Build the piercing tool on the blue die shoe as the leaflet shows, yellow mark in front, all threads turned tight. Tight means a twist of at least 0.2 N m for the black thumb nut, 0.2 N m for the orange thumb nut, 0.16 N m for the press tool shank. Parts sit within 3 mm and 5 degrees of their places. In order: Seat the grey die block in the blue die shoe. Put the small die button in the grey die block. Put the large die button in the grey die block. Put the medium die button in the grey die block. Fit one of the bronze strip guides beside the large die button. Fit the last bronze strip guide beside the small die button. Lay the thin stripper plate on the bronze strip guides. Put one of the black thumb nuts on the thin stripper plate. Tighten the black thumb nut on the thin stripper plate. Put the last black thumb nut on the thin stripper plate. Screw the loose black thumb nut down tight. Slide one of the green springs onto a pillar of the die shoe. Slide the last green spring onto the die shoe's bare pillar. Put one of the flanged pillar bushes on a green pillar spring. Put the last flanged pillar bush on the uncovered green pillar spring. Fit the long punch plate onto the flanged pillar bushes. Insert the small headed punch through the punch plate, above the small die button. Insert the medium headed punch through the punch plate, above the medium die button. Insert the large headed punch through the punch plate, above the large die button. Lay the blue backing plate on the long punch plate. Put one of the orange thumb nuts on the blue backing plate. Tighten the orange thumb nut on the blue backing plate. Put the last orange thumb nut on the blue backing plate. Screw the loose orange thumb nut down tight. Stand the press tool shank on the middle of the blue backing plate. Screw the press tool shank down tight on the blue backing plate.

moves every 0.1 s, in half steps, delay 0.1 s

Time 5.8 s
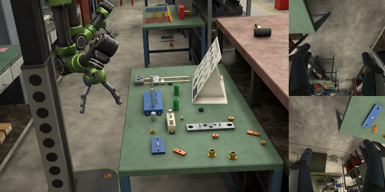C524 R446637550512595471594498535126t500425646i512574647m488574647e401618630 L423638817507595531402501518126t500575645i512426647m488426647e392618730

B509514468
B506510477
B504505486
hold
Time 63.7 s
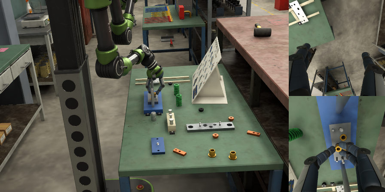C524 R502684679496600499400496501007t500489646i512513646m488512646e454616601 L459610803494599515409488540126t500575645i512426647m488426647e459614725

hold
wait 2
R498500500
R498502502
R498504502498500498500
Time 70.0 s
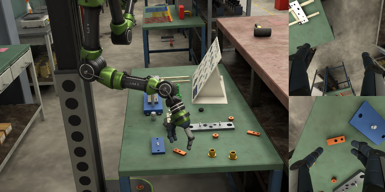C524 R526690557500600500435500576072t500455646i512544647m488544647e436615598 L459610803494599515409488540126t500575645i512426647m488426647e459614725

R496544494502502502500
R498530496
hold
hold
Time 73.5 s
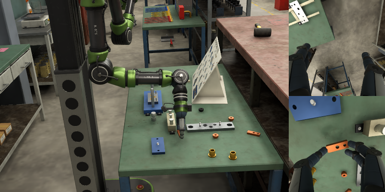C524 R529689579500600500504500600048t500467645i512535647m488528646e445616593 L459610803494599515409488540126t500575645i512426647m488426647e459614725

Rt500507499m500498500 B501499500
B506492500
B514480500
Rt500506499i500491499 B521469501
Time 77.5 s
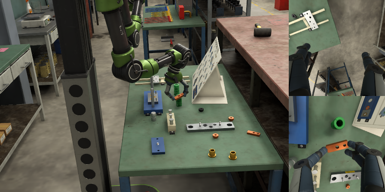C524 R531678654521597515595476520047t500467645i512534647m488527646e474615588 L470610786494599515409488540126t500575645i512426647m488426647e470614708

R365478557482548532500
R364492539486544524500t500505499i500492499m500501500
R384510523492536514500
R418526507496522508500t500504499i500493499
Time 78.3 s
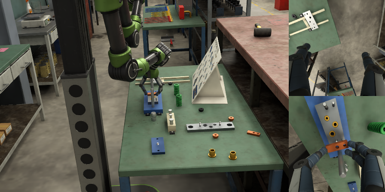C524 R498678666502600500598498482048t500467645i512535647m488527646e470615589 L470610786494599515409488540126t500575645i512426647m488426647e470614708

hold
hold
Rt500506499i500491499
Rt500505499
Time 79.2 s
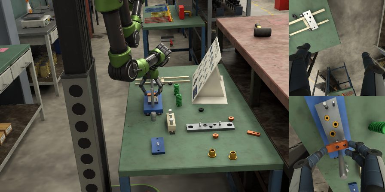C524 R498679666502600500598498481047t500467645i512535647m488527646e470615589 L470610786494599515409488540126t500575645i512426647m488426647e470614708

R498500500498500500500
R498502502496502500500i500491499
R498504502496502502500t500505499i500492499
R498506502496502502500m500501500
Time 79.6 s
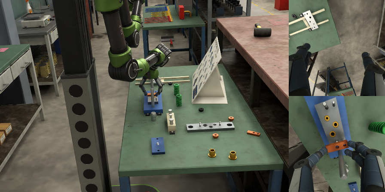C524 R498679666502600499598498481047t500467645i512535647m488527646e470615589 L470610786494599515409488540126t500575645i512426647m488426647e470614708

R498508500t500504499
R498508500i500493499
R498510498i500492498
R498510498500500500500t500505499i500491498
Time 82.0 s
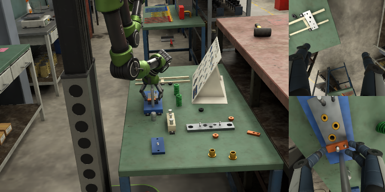C524 R498687667501600497598499480050t500465646i512537647m488528646e471615592 L470610786494599515409488540126t500575645i512426647m488426647e470614708

Ri500504500m500510501
Ri500501500
Ri500499500
hold
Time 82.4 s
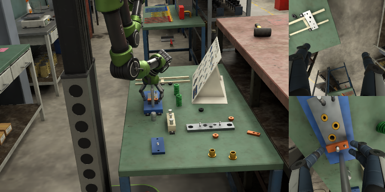C524 R498688667501600497598499480065t500459646i512542647m488539647e471615592 L470610786494599515409488540126t500575645i512426647m488426647e470614708

Rm500501500
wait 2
R500476500
R506452500500496500500t500496500i500503500m500504500
R530428500500482500500
R560418499502466498500t500497500
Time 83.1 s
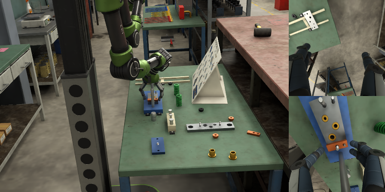C524 R498686667501600497598499480065t500458646i512541647m488540647e471615591 L470610786494599515409488540126t500575645i512426647m488426647e470614708

R596432501512458490500
R624456503524454478500
R638482489528452468500
R642492473526446462500
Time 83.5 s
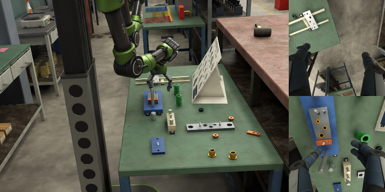C524 R512673668506600505600494502072t500455646i512544647m488543647e476613595 L470610786494599515409488540126t500575645i512426647m488426647e470614708

R634496453516442460500
R625494441508438458500
R615492433498434460500
R605488427492432462500
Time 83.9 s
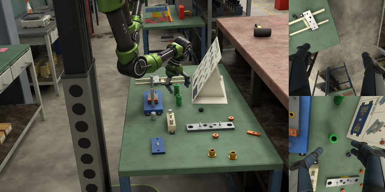C524 R537672662523595522590471532072t500455646i512544647m488544647e479613594 L470610786494599515409488540126t500575645i512426647m488426647e470614708

R597482421484432466500
R591476417478432470500
R585468413470432476500
R581460409466434482500
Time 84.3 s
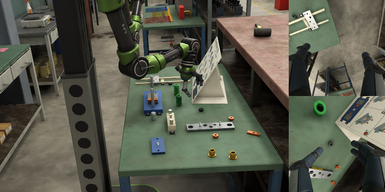C524 R553670651531591527567459562072t500455646i512544647m488544647e481613591 L470610786494599515409488540126t500575645i512426647m488426647e470614708

R579448407462434488500
R579436407460436494500
R581424415460442500500
R577420425462448504500
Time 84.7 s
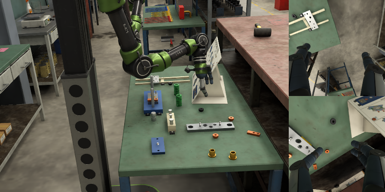C524 R569661634529593521529471591072t500455646i512544647m488544647e486612592 L470610786494599515409488540126t500575645i512426647m488426647e470614708

R565432445470460506500
R548450465478472506500
R526472482
R510486490494494502500
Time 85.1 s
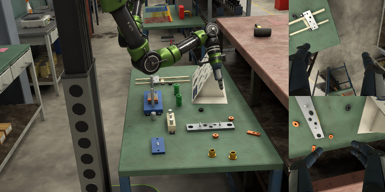C524 R580650624521597510504489599072t500455646i512544647m488544647e495609594 L470610786494599515409488540126t500575645i512426647m488426647e470614708

hold
hold
hold
hold
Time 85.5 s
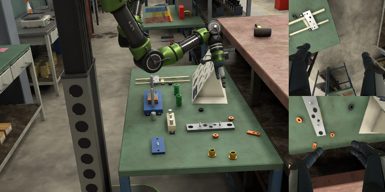C524 R582648623520598508502492600072t500455646i512544647m488544647e496608595 L470610786494599515409488540126t500575645i512426647m488426647e470614708

R500502500 L498502498
R498512500e502514502 L498514498e500514500
R498528498e500530500 L498530498e500532500
R498546498e500546500 L498546496e500546498
R498560498e500552500 L498558498e498552494
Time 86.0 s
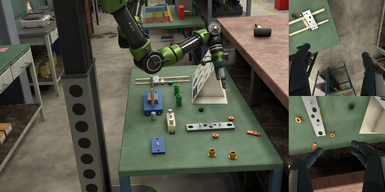C524 R582650623520598508502492600072t500455646i512544647m488544647e496610595 L470613786494599515409488540126t500575645i512426647m488426647e470616708

R498562498e500552500 L498560498e498554494
R498558498e500552500 L498556498e500554496
R498552498e500552500 L496550498e500552500
R498550498e500552500 L496550498e500552500
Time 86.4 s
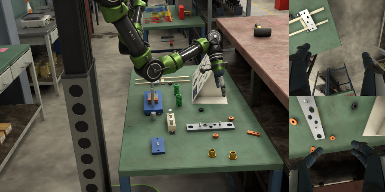C524 R582661623520598508502492600072t500455646i512544647m488544647e496619595 L470623786494599515409488540126t500575645i512426647m488426647e470625707

R498550498e500552500 L496550498e500552500
R498550498e500552500 L498550498e500552500
R498548498e500552500 L498548496e500552502
R498542498e502552502 L498542496e502552506
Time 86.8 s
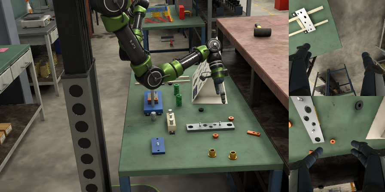C524 R582669623520598508502492600072t500455646i512544647m488544647e496628595 L470631786494599515409488540126t500575645i512426647m488426647e470634707

R498530498e502544502 L498530498e504544510
hold
hold
hold
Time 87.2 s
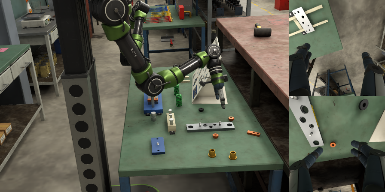C524 R582676623520598508502492600072t500455646i512544647m488544647e496636595 L470638786494599515409488540126t500575645i512426647m488426647e470641708

hold
R492500492496492504500
R490498482490482512500
R498492462486476522500
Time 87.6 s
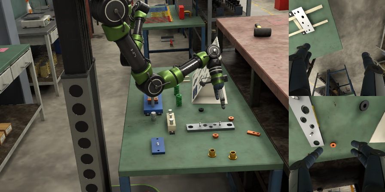C524 R582676623520598508501492600072t500455646i512544647m488544647e496636595 L470638786494599515409488540126t500575645i512426647m488426647e470641708

R515490444484472528500
R543498426488466524500
R567512417492456518500
R583524411496448510500
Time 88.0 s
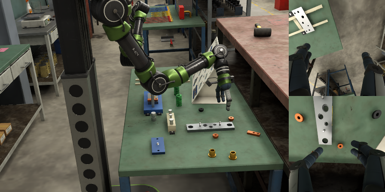C524 R585675613504600501482499598072t500455646i512544647m488544647e501634595 L470638786494599515409488540126t500575645i512426647m488426647e470641708

R589532409498442504500
R587536407498438500500
R581536407498436498500
R573538413500438496500
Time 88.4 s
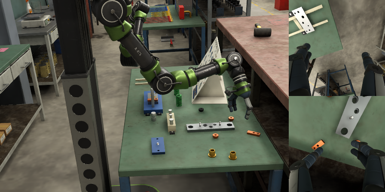C524 R600681598499600500450499587072t500455646i512544647m488544647e508631590 L470638786494599515409488540126t500575645i512426647m488426647e470641708

R563538423500444496500
R545538446500458496500
R528536468500474496500
R512526486
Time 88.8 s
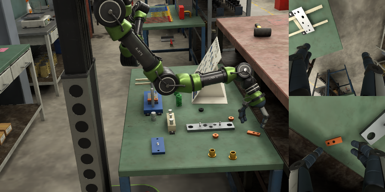C524 R611687586499600500426500568072t500455646i512544647m488544647e512629585 L470638786494599515409488540126t500575645i512426647m488426647e470641708

hold
hold
hold
hold
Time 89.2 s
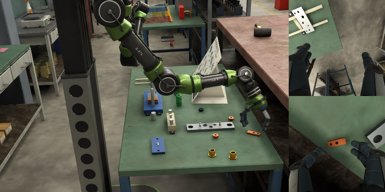C524 R612690585500600500424500565072t500455646i512544647m488544647e513629584 L470638786494599515409488540126t500575645i512426647m488426647e470641709

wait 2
R498514498502502502500
R500530498502506502500
R500542498504506504500
R500540498
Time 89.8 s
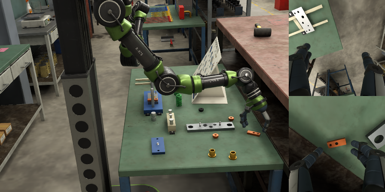C524 R612691585500600500425500566072t500455646i512544647m488544647e513629584 L470638786494599515409488540126t500575645i512426647m488426647e470641708

R500528498
hold
hold
hold
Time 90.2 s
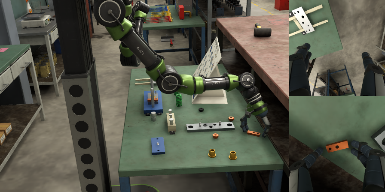C524 R612697585499600501426498567071t500455646i512544647m488544647e515628584 L470638786494599515409488540126t500575645i512426647m488426647e470641708

hold
Rt500504500i500496500m500496500
Rt500512500i500488500m500488500
Rt500512500i500488500m500488500
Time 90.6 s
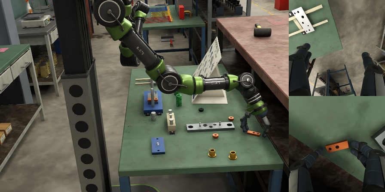C524 R612697585499600501426498567069t500456645i512542647m488542647e515628584 L470638786494599515409488540126t500575645i512426647m488426647e470641708

Rt500503500i500499500m500499500
Rt500506499i500496499m500496499
Rt500510499i500493499m500493499
Rt500511498i500491499m500491499
Rt500510498i500491499m500493499
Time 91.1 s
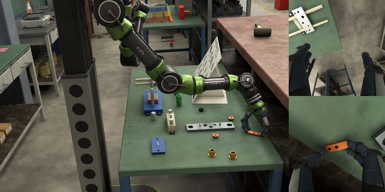C524 R612697585499600501426499567051t500465645i512534646m488532646e515628584 L470638786494599515409488540126t500575645i512426647m488426647e470641708

Rt500510498i500489498m500495499
Rt500509499i500488498
Rt500508499i500490499m500499500
Rt500507500m500501501
Rt500506500i500491499
R494490500t500505500i500492499m500502501
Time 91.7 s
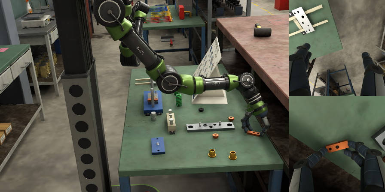C524 R612697585499600501426498567046t500467645i512535647m488525645e515627584 L470638786494599515409488540126t500575645i512426647m488426647e470641708

R492472504500496500500t500504499m500502500
R478450520500488500500t500503499i500493499m500502500
R458436544500474500500t500502499m500502500
R433434567500464500500t500503500i500492499
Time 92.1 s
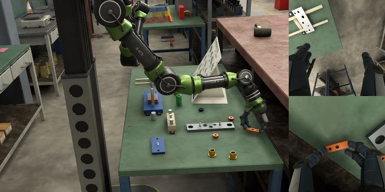C524 R610692587499600501423498564048t500467645i512535647m488527646e513629584 L470638786494599515409488540126t500575645i512426647m488426647e470641709

R411436581500462498500t500505500i500491499m500499500
R399440587500468498500t500508499i500490499m500498500
R393442587500478498500
R395444583500486500500i500491499
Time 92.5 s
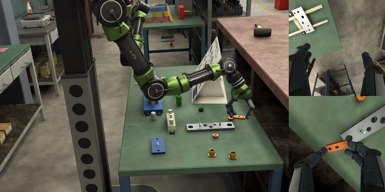C524 R596682601500600500412500547047t500467646i512535647m488527646e499636586 L470638786494599515409488540126t500575645i512426647m488426647e470641709

R401446577500490500500t500505499i500492499m500501500
R415456567500492502500t500503500i500493499
R435472553500494502500m500502500
R456488534500494502500t500502500m500502500
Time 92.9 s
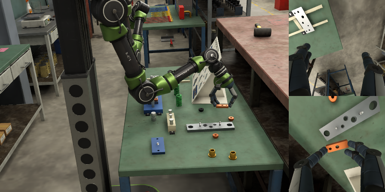C524 R581674613501600500409501542047t500467645i512535647m488527646e488640587 L470638786494599515409488540126t500575645i512426647m488426647e470641708

R476496516i500494499
hold
Rt500504499i500492498
Rm500499500
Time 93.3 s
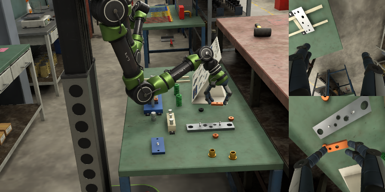C524 R576673617500600500408500540049t500466646i512535647m488528646e485641587 L470638786494599515409488540126t500575645i512426647m488426647e470641708

Rt500505499
Rt500507499i500491499m500498500
B496505500
B490513500
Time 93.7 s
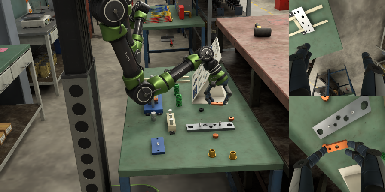C524 R576673617500600500408500540048t500466646i512534647m488527646e485641587 L470638786494599515409488540126t500575645i512426647m488426647e470641708

Rt500506499i500492499 B483521500
Rt500505499i500493499m500501500 B477529500
Rt500504499 B471537499
Rt500503499 B467543499
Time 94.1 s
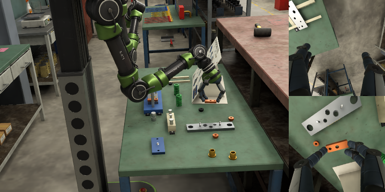C524 R570673625500600500408500540047t500467646i512535647m488527646e478641596 L463637794494599515409488540126t500575645i512426647m488426647e463641717

Ri500494499m500501500 B464547499
Rt500505500i500492499 B461550499
Ri500491499m500499500 B460551499
Rt500507499i500490498m500498500 B460550500
